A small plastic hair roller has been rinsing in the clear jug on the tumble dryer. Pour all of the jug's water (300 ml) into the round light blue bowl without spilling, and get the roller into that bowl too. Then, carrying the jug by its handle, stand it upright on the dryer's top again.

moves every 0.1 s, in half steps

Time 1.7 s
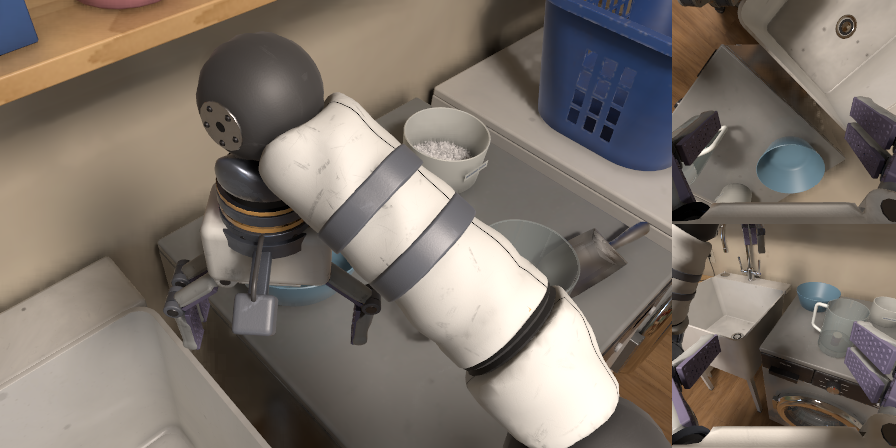C547 R596609290415529544545497589120e702626252 L488611318500600500400500505120e534587280

hold
R499492498e500490494 L499492498
R500474494502500499500e501470481 L500474494502500499500e495470483
R500456492504500499500e501452473 L500454492504500499500e489444466
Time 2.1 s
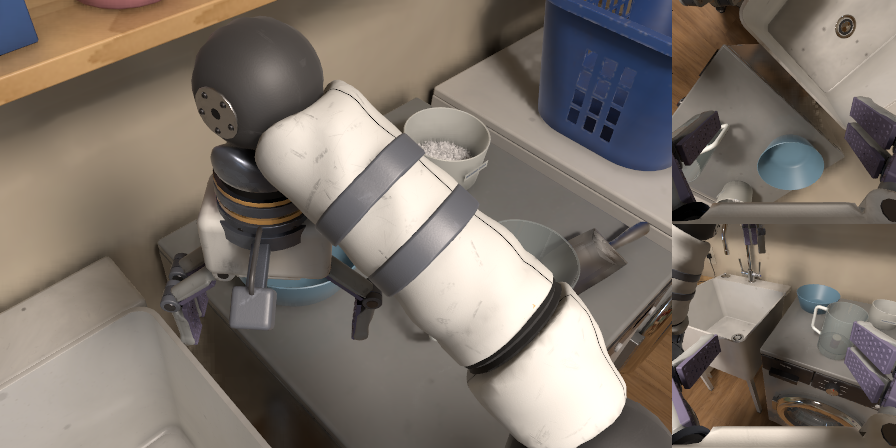C547 R596605289415529544545496589120e702623250 L489607317500600501400500505120e533584278

R500448492e500442469 L500444492e478430452
R499450496e499440467 L499448496e469428446
R501462502e499446467 L499462502e463434448
R502478508498502501500e500456471 L501480510e462448459
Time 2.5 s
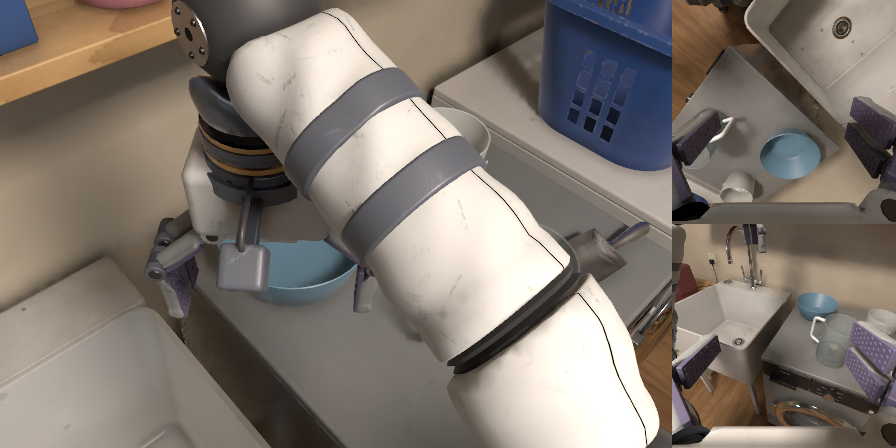C547 R595595288415528544544495590120e702611244 L488596316500600502400500505120e526569268

R502498514496502501500e500478484 L502502514498500501500e467474478
R501508512e499496498 L501512512496500501500e480496495
R502504506e499502502
hold
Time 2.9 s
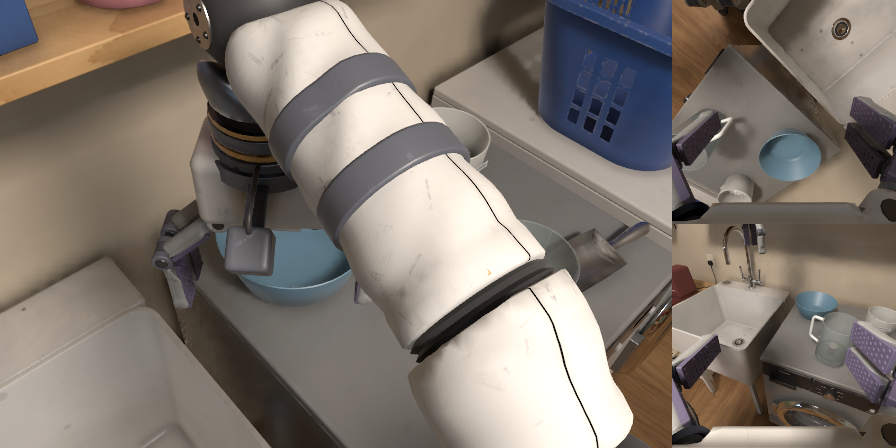C547 R596596290415529544545498589120e702608242 L489598318500600499400500505120e522566265

hold
hold
L500504500498502501500
L497516497494506500500
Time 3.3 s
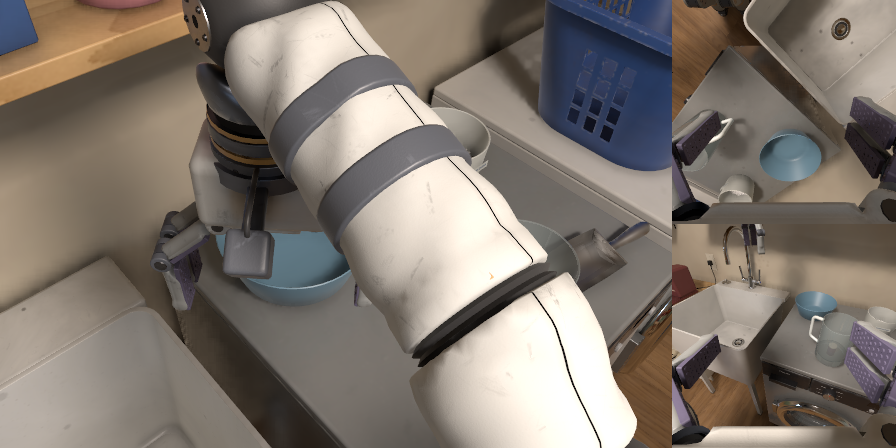C547 R596596290415529544545497589120e702608242 L488598318500600499400500506120e522566265

L495532491486512502500e492500502
L495548489478520502500e488502503
L494560485472528504500e486504508
L495572481464536506500e484508511
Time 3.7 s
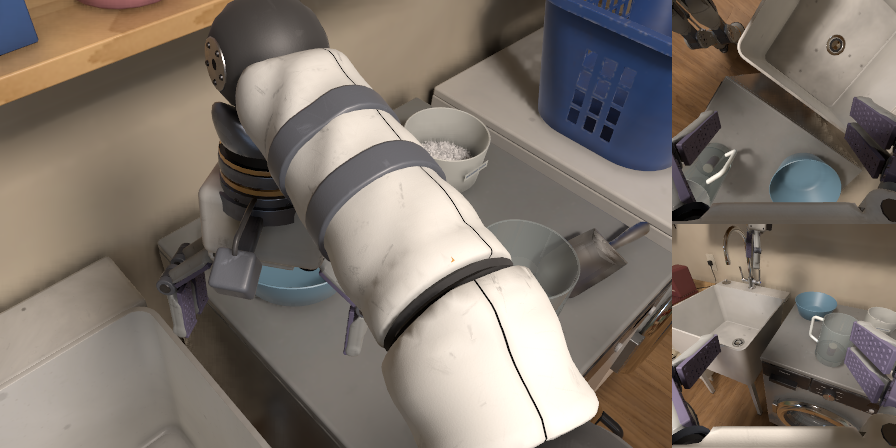C547 R596596290415529544545497589120e702608241 L487610315496598481403500523120e520566266

R500500500 L496576478461548509500e482508511
L497574480459560509500e480508512
L498572486457572510500e478510512
L501566498460584511500e478510510
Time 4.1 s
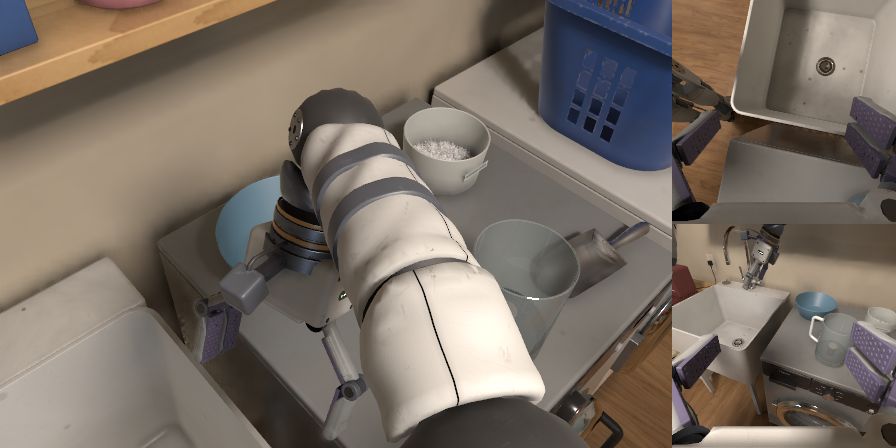C547 R596596290415529544545497589120e702608241 L487627311473587458425508565120e515569269

L506556515464594514500e477510508
L516544535471604514500e477508506
L534532555481608514500e476508504
L556522568491606513500e478508504
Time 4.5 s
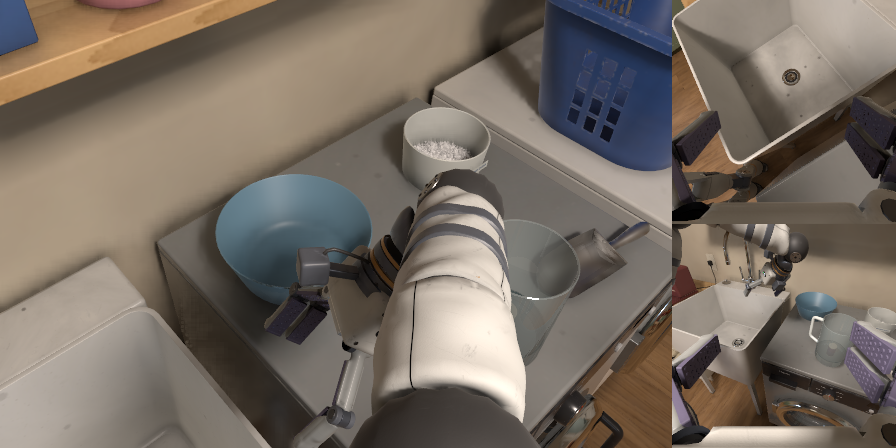C547 R596596290415529544545497589120e702608241 L492636320437575478490520598120e511571271

L580512573501598512500e481508505
L599494572513592509500e482506503
L609484565518584505500e484506502
L615474555522578504500e484506502
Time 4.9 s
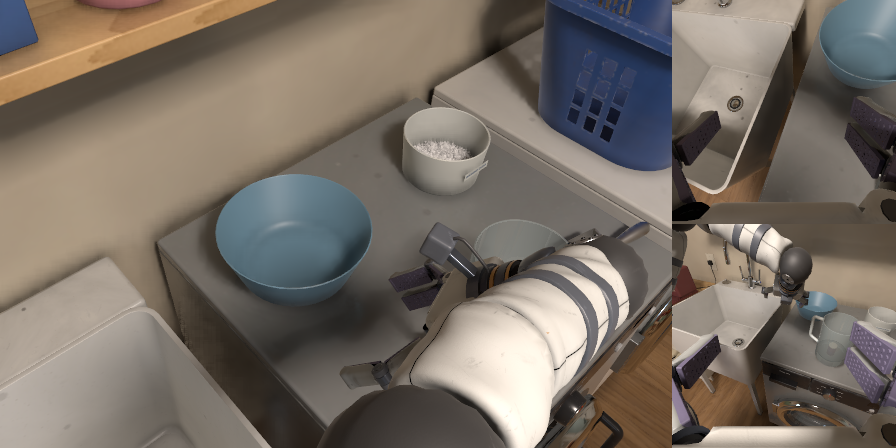C547 R596596290415529544545497589120e702608242 L514634335434569530553514584120e507572272

L611464542525568501500e485504498
L604460530523560500500e485504498
L588464519521550500500e488506501
L569464510518536499500e489502499
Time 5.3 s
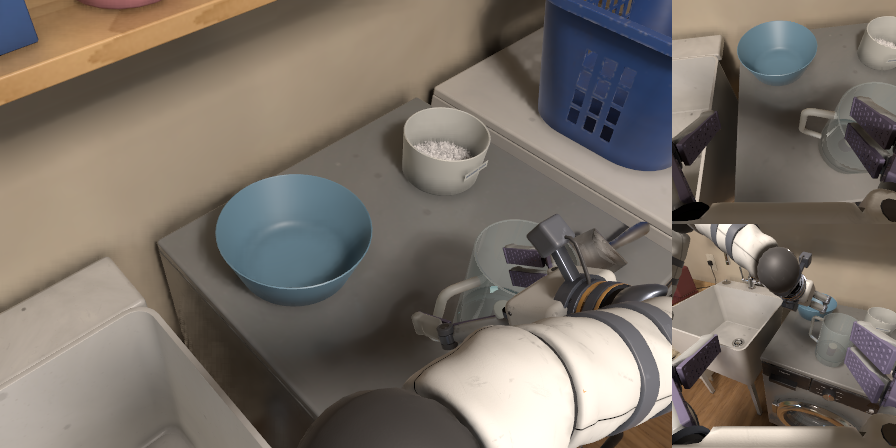C547 R596596290415529544545497589120e702608242 L536626341454560565583503556120e505573272

L545476504512524499500e492502500
L521488502508512498500
hold
hold
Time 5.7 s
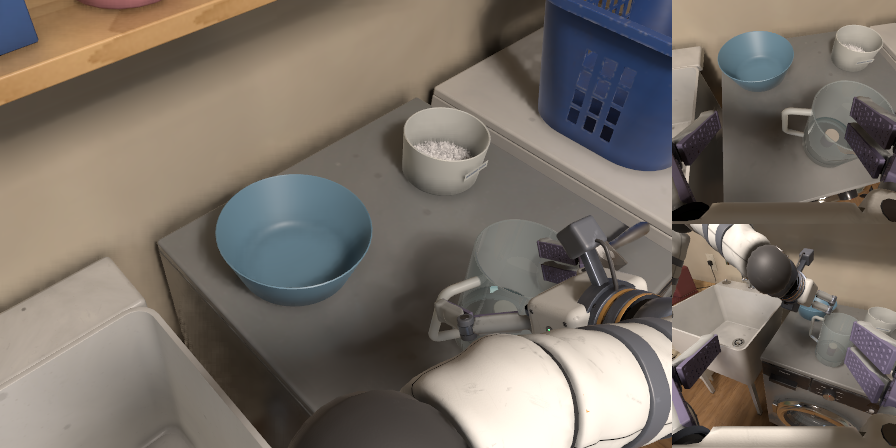C547 R596596290415529544545497589120e702608242 L540624341460557572587500549120e504573272

hold
hold
L500502500500500500460e497506505
L500504500500500500460e494510510
L499510502500500500460e494514514
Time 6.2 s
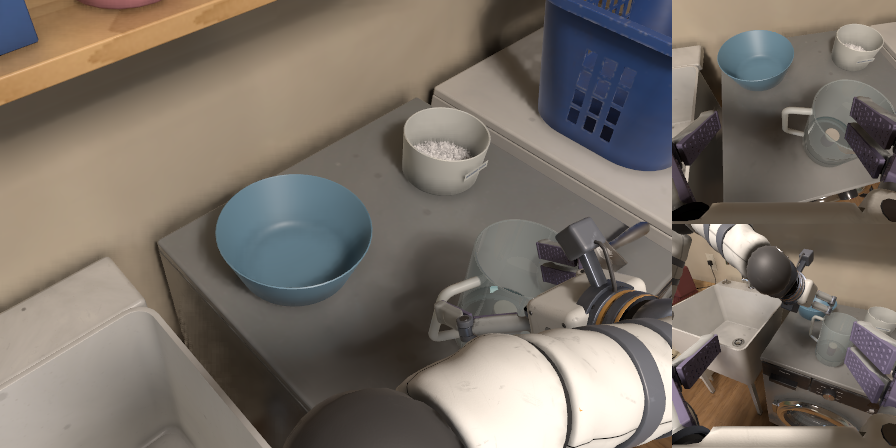C547 R596596290415529544545497589120e702608242 L540624341460557571587500549120e503574273

L497512503500500500500e495512514
L497520503500500500460e496514516
L499524504500500500460
L499532504500500500460
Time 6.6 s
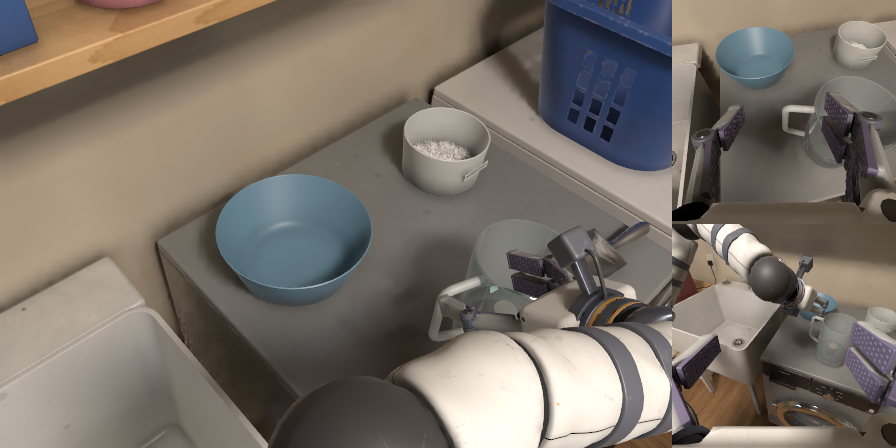C547 R596596290415529544545497589120e702608242 L540628342460557571587500549080e502577276

L499534502500500500460
L499540502500500500460
L499546502500500500476
L497552505500502500500e504520522
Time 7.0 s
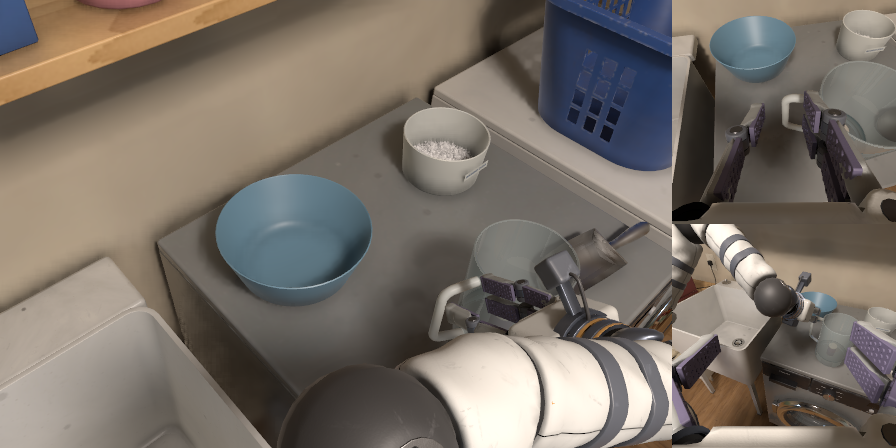C547 R596596290415529544545497589120e702608242 L539637342460557572587500549040e504579279

L496554507e501524525
L491558513e499526525
L487558522e499528525
L482556532498502501500e502526522
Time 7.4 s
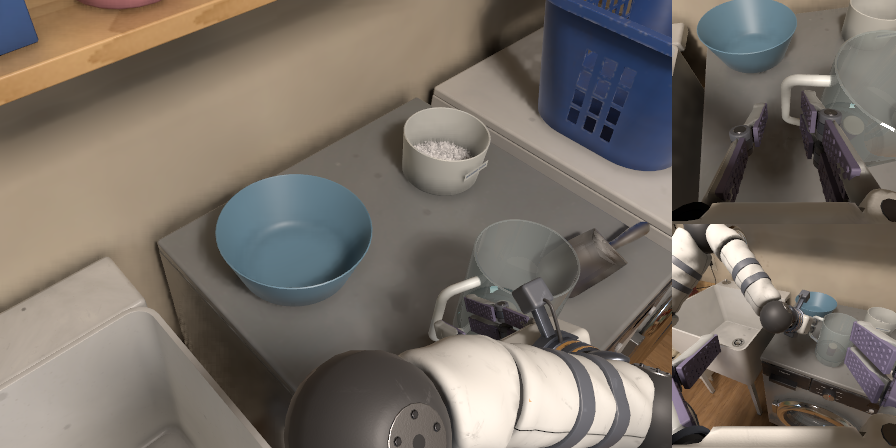C547 R596596289415529544545497589120e702608242 L537650346460557572587500548034e504585285

L480544539e502516514
L480532534e497518513
L483524530
L487514522
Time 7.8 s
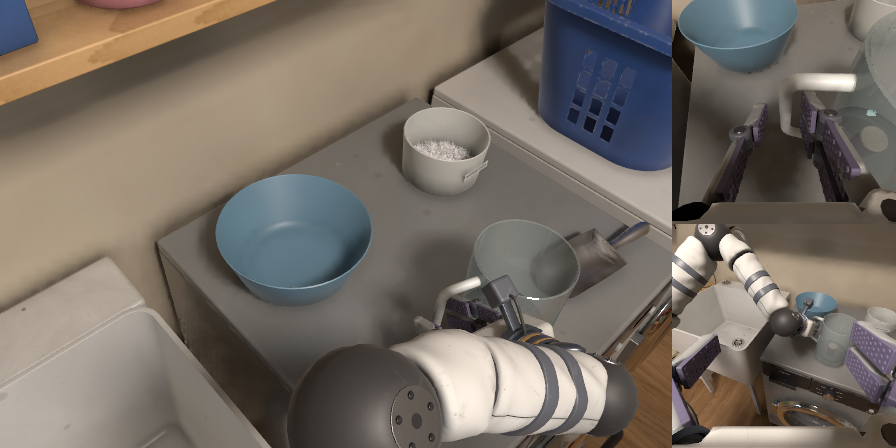C547 R596596289415529544545497589120e702608241 L533657353460558572588501548034e504589288

L491510513
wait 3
L500500500500500500466
hold
hold
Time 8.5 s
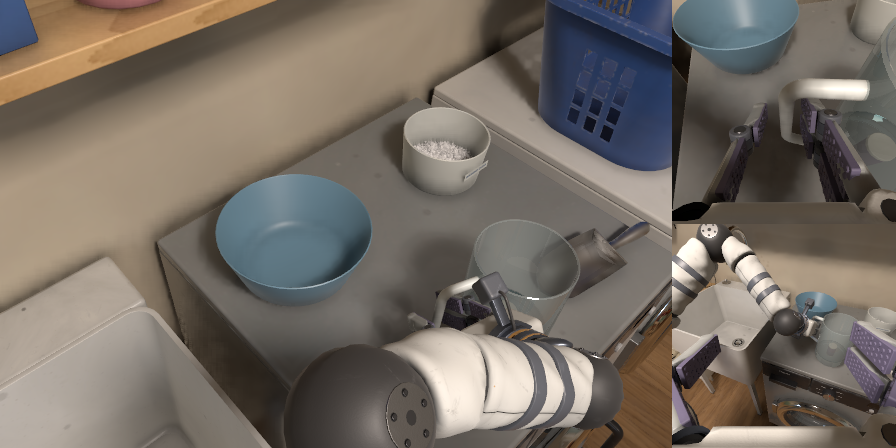C547 R596596290415529544545497589120e702608242 L532659355461558572588500548034e503590288

hold
hold
hold
hold
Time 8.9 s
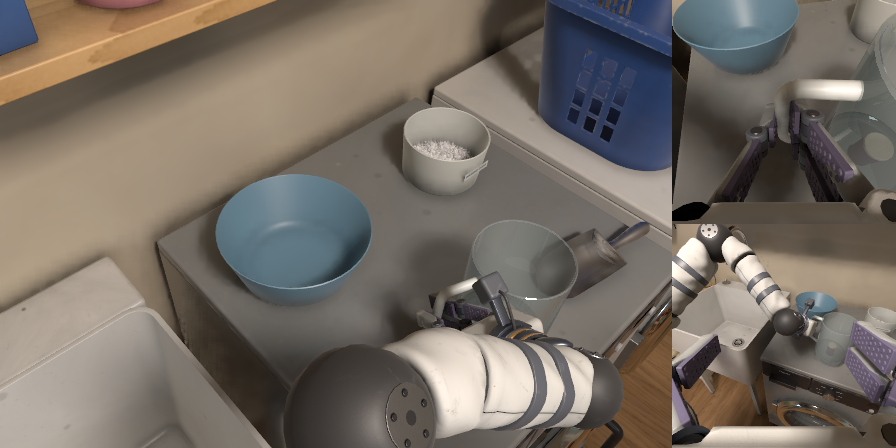C547 R596596290415529544545497589120e702608242 L532659355461558572588500548011e503590288

L500500500
L500498500
L500494500
L498486501
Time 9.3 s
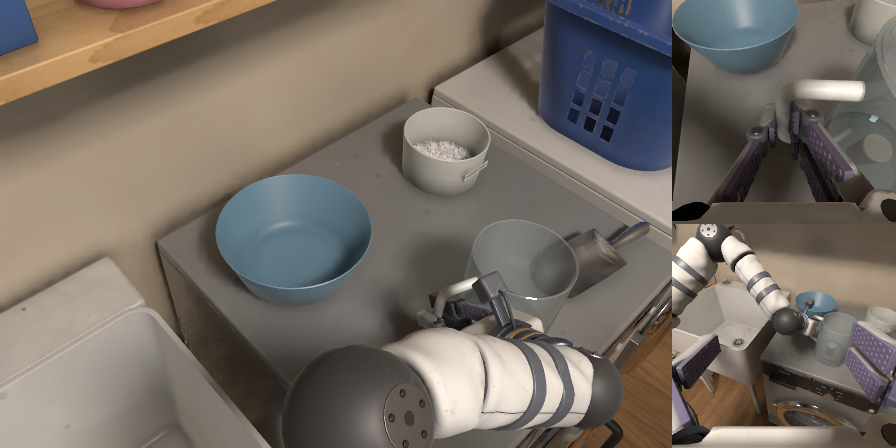C547 R596596290415529544545497589120e702608242 L532658355461558572588500548011e503590288

L496474501
L496466501
L499460502
L498464501
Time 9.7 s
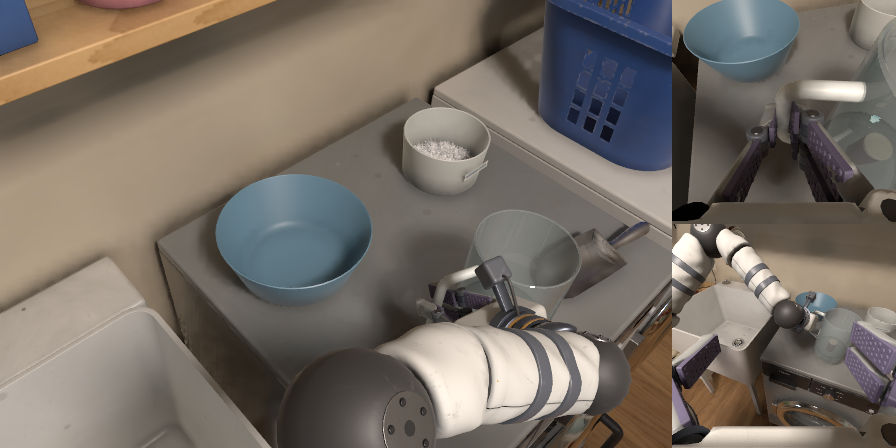C547 R596596290415529544545497589120e702608242 L531652355460558571588502548011e502587286

L498474501
L498486501
hold
hold
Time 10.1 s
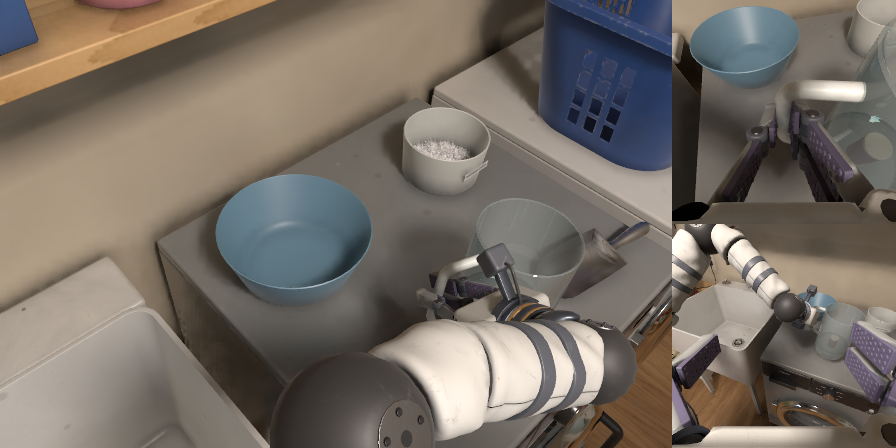C547 R596596290415529544545497589120e702608242 L531649355460558571588502548011e502585284

L502498499503500495500
hold
hold
L494496500
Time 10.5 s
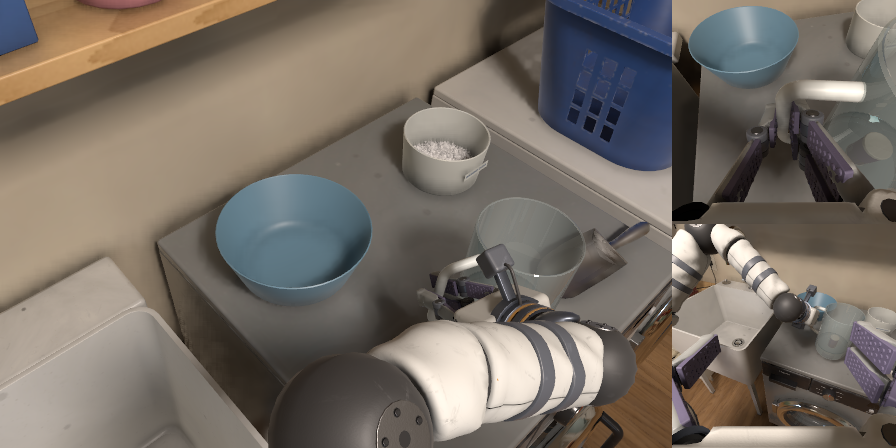C547 R596596290415529544545497589120e702608242 L531649355461557572588501548011e502585284

L483492498e479504493
L468486498e467504486
L454482498501500498500e461500478
L439474498500500500500e454498469
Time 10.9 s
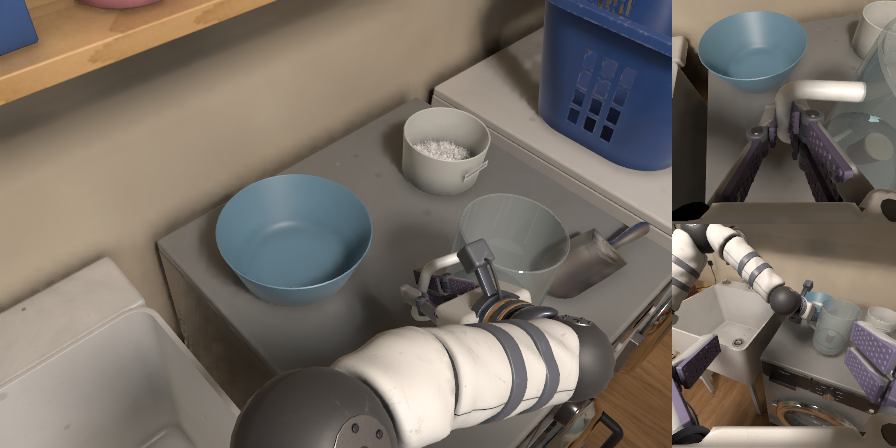C547 R596596290415529544545497589120e702608242 L525646355461558572588501548011e495585281

L429464499499500504500e446500463
L423460500500500506500e448502460
L422456503500500506500e451502457
L424454502498500507500e451514466
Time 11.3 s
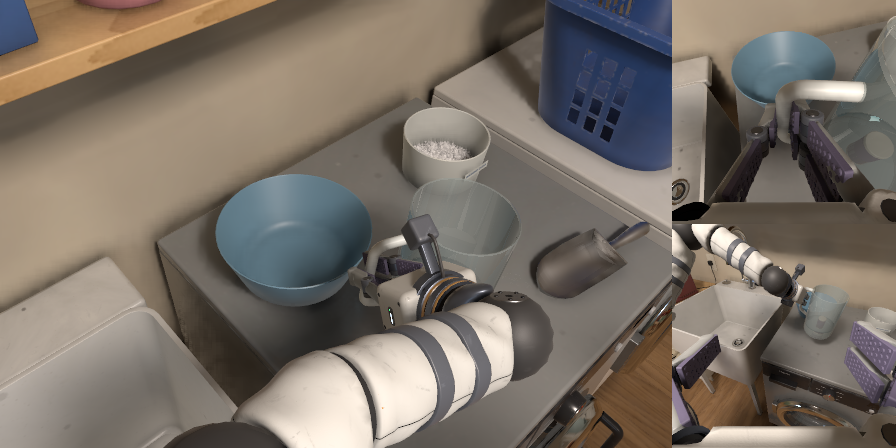C547 R596596290415529544545497589120e702608242 L508638355458557571588507546011e484585272

L424452504498500509500e445532474
L425450506499500513500e451536480
L424456509497500513500e459538486
L424450511498500515500e466528482
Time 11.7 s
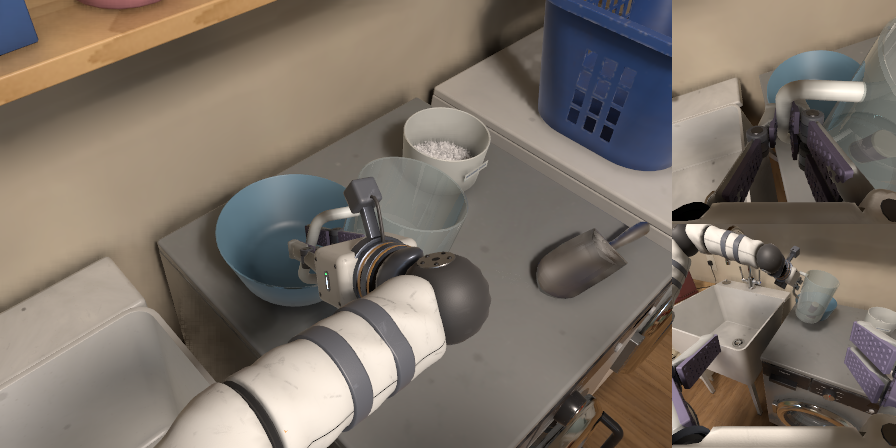C547 R596596290415529544545497589120e702608241 L492628357453555568587519545011e474592267

L424454511498502515500e474526488
L425454514497502519500e480518489
L426456516495502520500e492506494
L429460520496500522500e498502499
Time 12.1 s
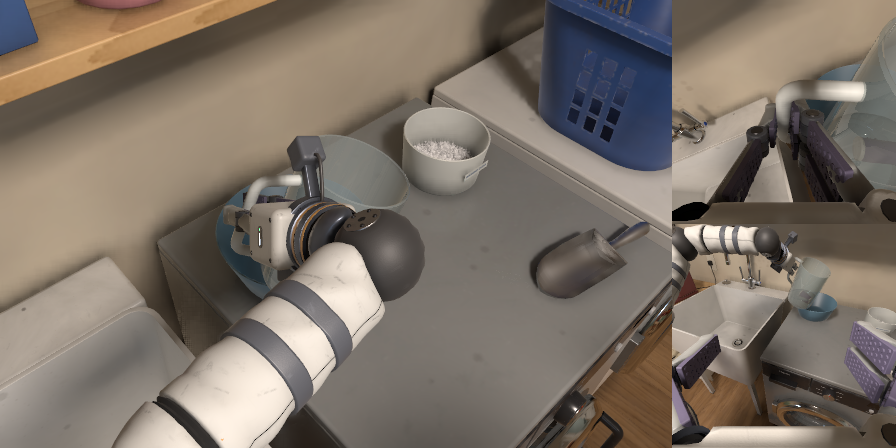C547 R596596290415529544545497589120e702608242 L475619360445551566584534543011e470595265

L429464522496502524500
L432472525495502526500
L435478528493502529500
L440486531491502529500
